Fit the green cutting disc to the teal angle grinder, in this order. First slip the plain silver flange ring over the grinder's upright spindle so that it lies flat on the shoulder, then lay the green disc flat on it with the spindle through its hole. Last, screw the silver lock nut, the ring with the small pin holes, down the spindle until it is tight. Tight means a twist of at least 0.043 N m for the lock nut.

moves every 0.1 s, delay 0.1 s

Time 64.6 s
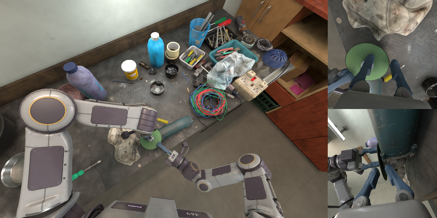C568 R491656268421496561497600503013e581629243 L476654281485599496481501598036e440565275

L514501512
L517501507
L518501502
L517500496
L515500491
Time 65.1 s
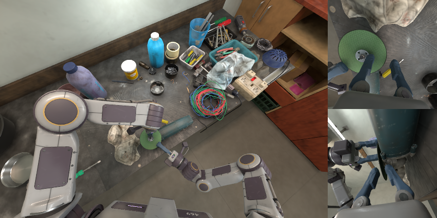C568 R491656268421496561497600503013e581629243 L481654285485599497481500598036e445566275

L511500486
L507501483
L501501481
L496502482
L489502483
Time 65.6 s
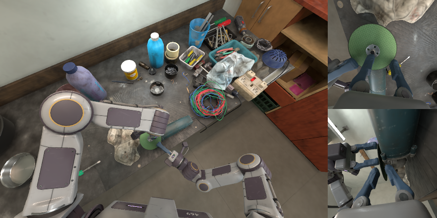C568 R492656268421496561497600503013e581629243 L485654279486599498481500598036e448566275

L485502486
L482502493
L481501498500500501487
L484498501
L490494502501500500500
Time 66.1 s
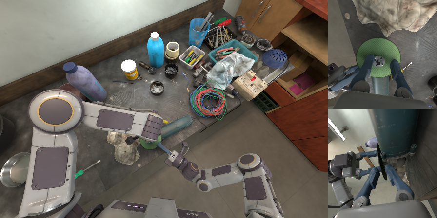C568 R492656267421496561497600502013e581629243 L480654275486599497481501598035e443565275

L500493500501500496500
L509494497502500492500
L512498495502500489500
L513502495503500488500
L510506496502500491500
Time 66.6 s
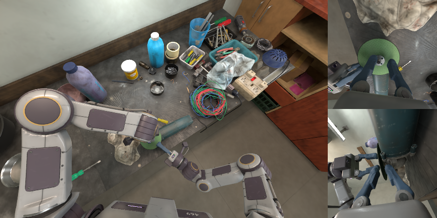C568 R491656267421496561497600503013e581629243 L481652275494600499481500598023e439564275

L506509497
L502508499
L500504500500500499500
L500502500
hold
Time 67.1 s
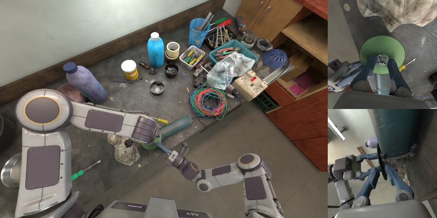C568 R491656267421496561497600503013e581629243 L483654274500600500481500598023e437566275

hold
R500500500500500500487
hold
hold
hold
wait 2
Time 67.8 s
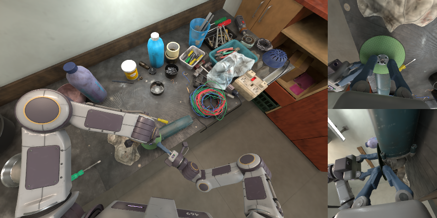C568 R491656268421496561497600503001e581629243 L483654274500600500481500598023e437566275

hold
hold
L500502500
R500501500 L500504500
L500504500500513500500e500504501
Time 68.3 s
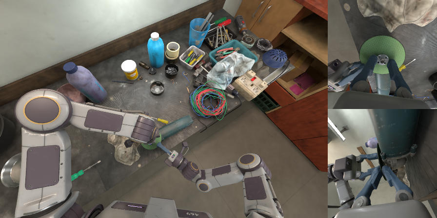C568 R491656268421496561497600503000e581629243 L483654274500600500481500598023e437566275

R500502500 L500504500500535500500e502501500
L500504500500556500500e504498499
L499504500501569501500e507493498
R501501500 L497504501501574501500e507491497
L497504502501576500500e506492497
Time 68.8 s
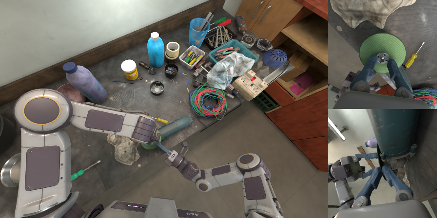C568 R491656268421496561497600503000e581629243 L484654273501600499537500593024e437565275

L497504502501564500500
L497504503502542500500
hold
hold
hold
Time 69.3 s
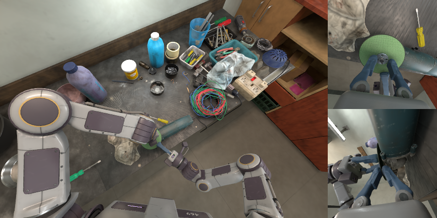C568 R491656268421496561496600503000e581629243 L483654273500600500587500550023e439561274

hold
L499505502501523500500
L499505502501545500500
L499505503501563500500
L499505503501567500500
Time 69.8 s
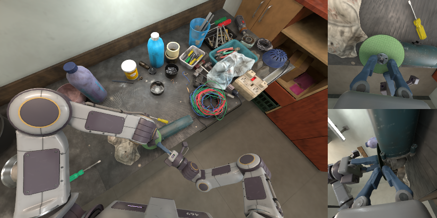C568 R491656268421496561497600503000e581629243 L483654273500600500597500525023e440560273

L499505503501551500500e504498499
hold
hold
hold
hold
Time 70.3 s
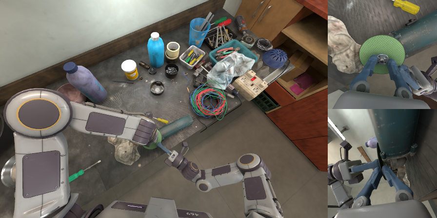C568 R491656267421496561496600503000e581629243 L483654273499600500596501473023e442558272

L501504503
R501500501500500500500 L501504503500501499500
hold
hold
hold
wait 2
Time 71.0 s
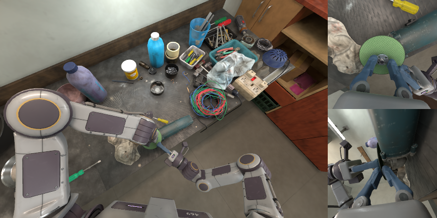C568 R491656268421495561496600503000e581629243 L483654274500600500596500472023e441558272

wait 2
R501500501500500500510 L501498502
R501500501500500500508 L500492502501500499527
L500481501
L499470500
R499500499 L493460500
R500500499 L486454502
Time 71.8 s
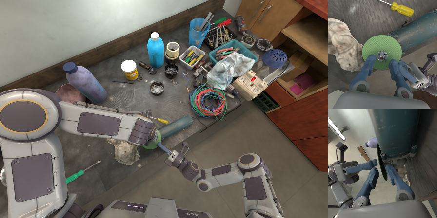C568 R491656268421496561496600503016e581629243 L483648274501600501596500472034e439555271

R506501495 L473456504
R512502490 L461463506499500501500
R520502484 L452474507
R525501480e522498483 L448482507e450496478
R528501478e527497477 L453488505e456501481
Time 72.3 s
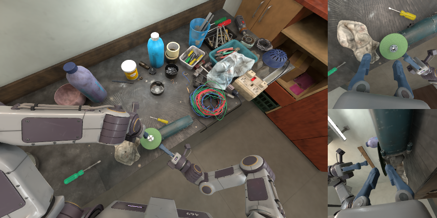C568 R495656264421496561497600502014e583628242 L470633276501600501596500472050e426545262

R528500477500500500500e526496476 L462493504
R525500480 L477496502
R519500485
R512500492 L495500501
R506500496
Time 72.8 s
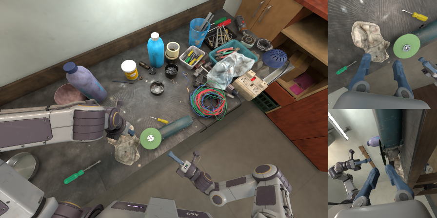C568 R505657257421496561497600502014e593627234 L459630277501600500596500471050e413546256

hold
hold
L500500500
hold
hold
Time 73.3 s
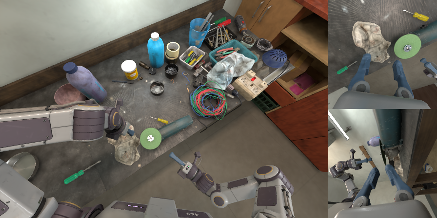C568 R506657256421496561497600502014e594626233 L458630277500600500596500472050e413546256

hold
hold
hold
hold
hold
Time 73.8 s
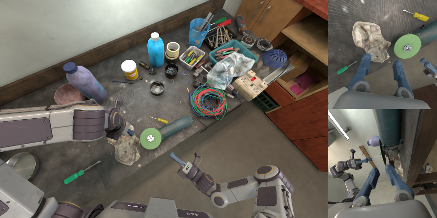C568 R506657256421496561497600502014e594626233 L458630277500600500596500472050e413546256

done
